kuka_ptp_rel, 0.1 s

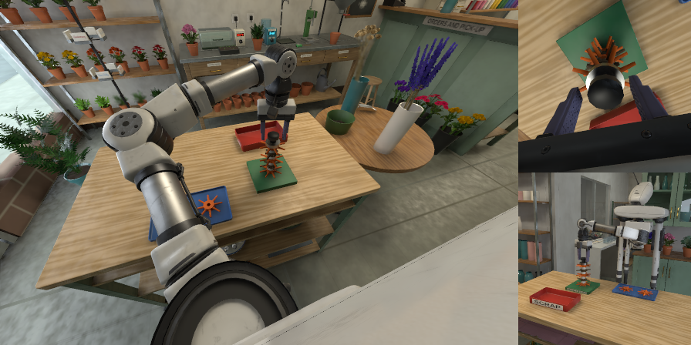R joints -20 106 79 95 73 100 121, 683 -250 198, 0 1 -100, 33 94 1, 62. Torso joints 631. Base. Camera 243 -28 560, 62 -24 -75, -36 -93 0

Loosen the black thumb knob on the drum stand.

; hold
